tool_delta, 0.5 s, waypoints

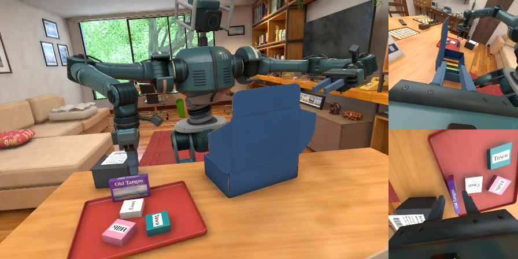R -194 272 580, 0 100 -1, 19 -1 -98, 42. L 414 111 734, -89 30 -34, -36 -1 93, 32. Base. Camera 377, -2 29 96, 100 7 0

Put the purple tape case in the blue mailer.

R497501535500500499500 L500500500
